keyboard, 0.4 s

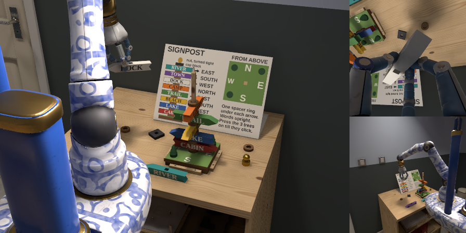R -187 612 1390, 21 98 2, -33 5 94, 15, tips 0 -25 146, 6 8 142, -7 8 142. Base. Camera 1666, -1 51 86, 100 2 0

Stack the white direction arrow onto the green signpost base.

> d72 r46 s31 k1 e16 l1 x15 thumb 0 1 -1 index 1 1 1 middle -1 0 1
